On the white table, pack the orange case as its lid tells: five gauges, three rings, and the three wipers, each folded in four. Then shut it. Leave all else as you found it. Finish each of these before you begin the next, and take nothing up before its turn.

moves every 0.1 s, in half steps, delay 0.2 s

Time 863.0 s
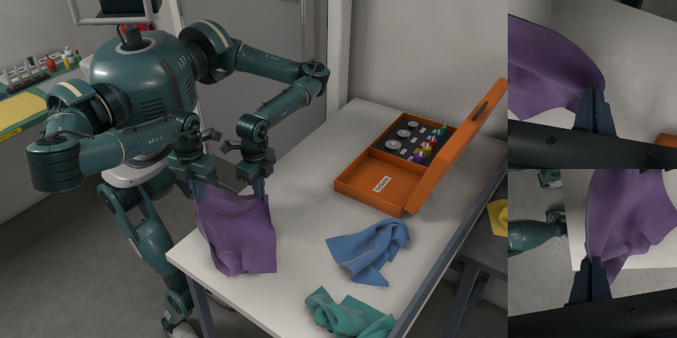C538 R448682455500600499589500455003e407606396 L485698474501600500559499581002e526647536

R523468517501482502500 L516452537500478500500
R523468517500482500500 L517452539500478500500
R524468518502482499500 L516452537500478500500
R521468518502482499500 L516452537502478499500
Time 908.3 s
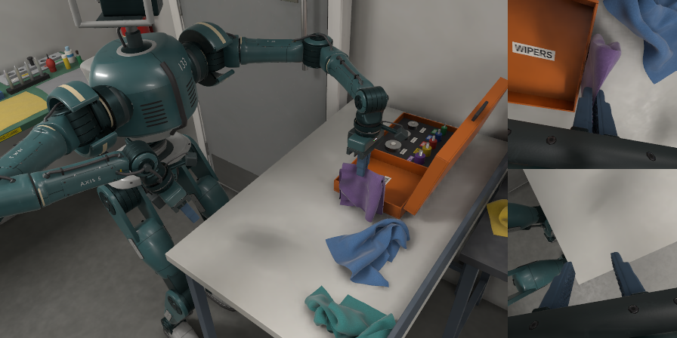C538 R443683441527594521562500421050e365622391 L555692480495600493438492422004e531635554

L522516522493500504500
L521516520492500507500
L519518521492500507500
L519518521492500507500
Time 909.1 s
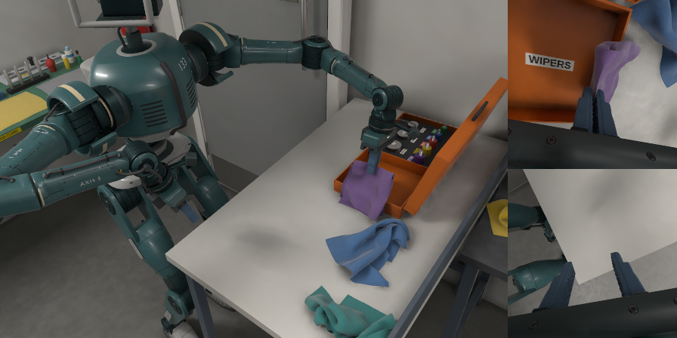C538 R443683441527594521562500421050e365622391 L564699490486598483439478424004e530639561

L519518521491500505500
L519520521493500504500e498506508
L519518521496500505500e498502504
L518518524498500504500
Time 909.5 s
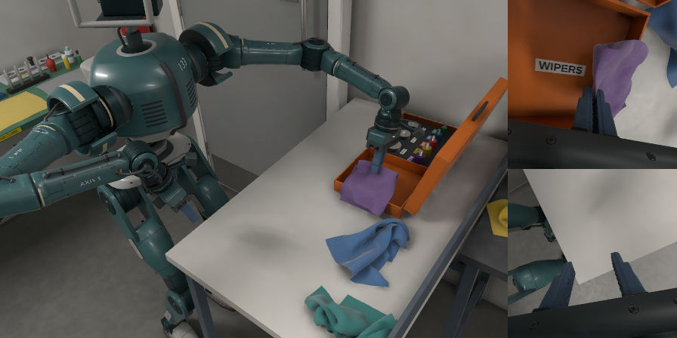C538 R443683441527594521562500421050e365622391 L568703495482596477440471426004e529642564

L518520524497500502500
L520518523497500502500
L520516523
L518518524498500501500
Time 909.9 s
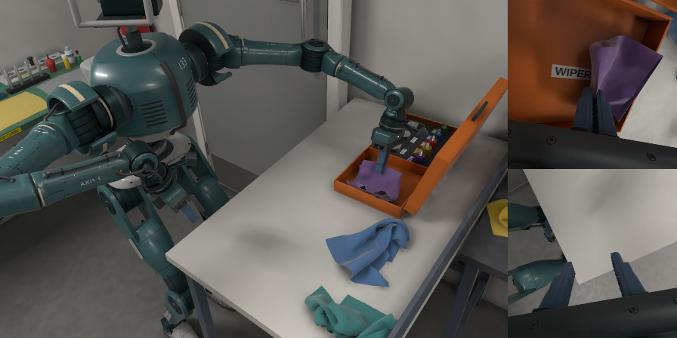C538 R443683441527594521562500421050e365622391 L572707500479594474440467427004e529643565

L518518524
L521516525
L520516523
L514514517
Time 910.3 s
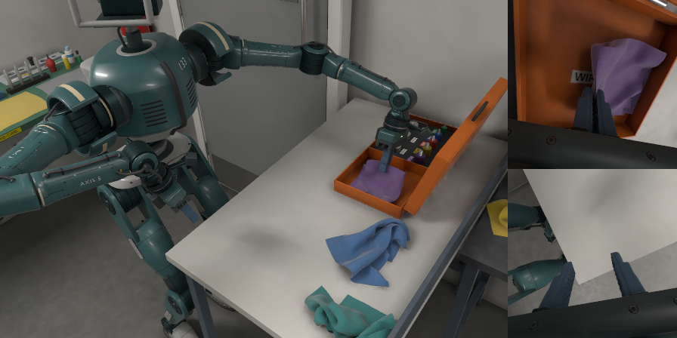C538 R443683441527594521562500421050e365622391 L576711505479594473441466427004e529645565

L509510511
L506504506
hold
hold
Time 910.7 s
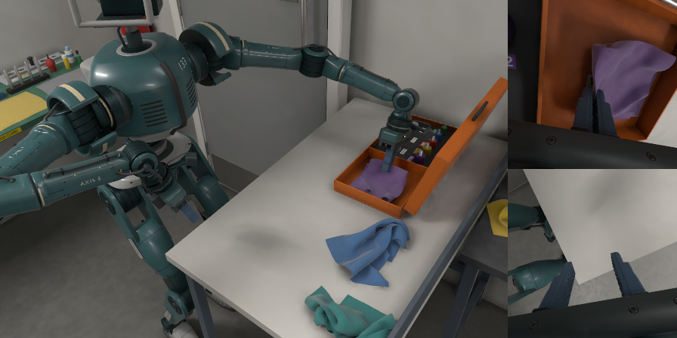C538 R443683441527594521562500421050e365622391 L579714509479594473441466427004e529647563

L502500503
L506500506
L508502509
L508504509
L507504508
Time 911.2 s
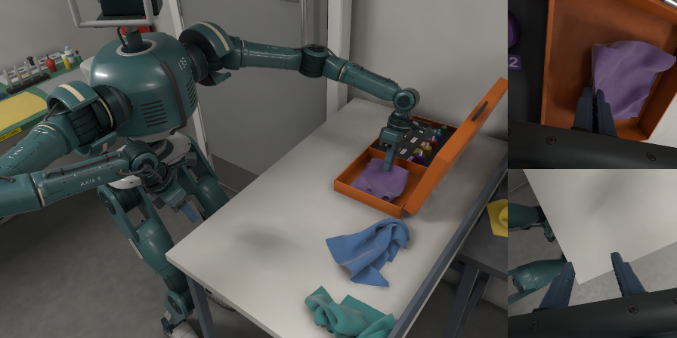C538 R443683441527594521562500421050e365622391 L580714509479594474441466427004e529647563

L505502504
L502500503
hold
hold
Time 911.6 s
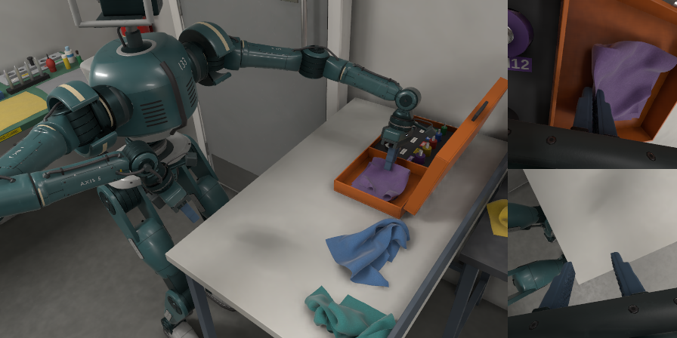C538 R443683441527594521562500421050e365622391 L581715511479594473441466427004e529647562

hold
L500500500500500500522
hold
hold
hold
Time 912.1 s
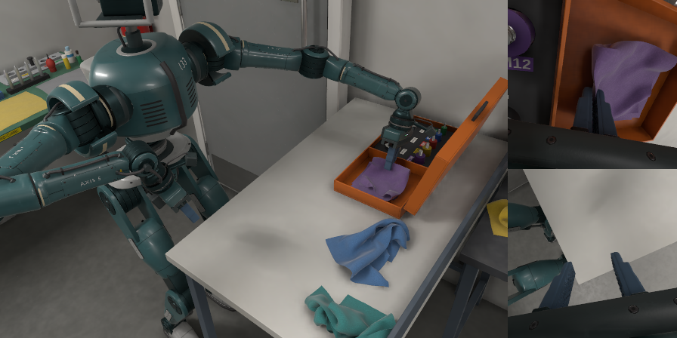C538 R443683441527594521562500421050e365622391 L581715511479594474441466427007e529647562

hold
hold
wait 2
L504486502
L507470508
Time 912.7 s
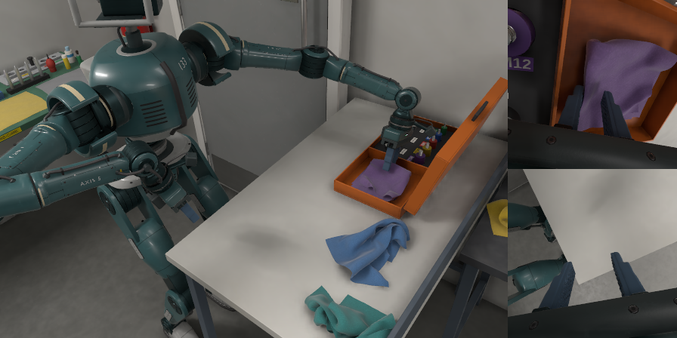C538 R443683441527594521562500421050e365622391 L581715511479594473441466427026e529647562

L508456509
L505450509
L498448501507500496500
L486452492513500490500e502466524
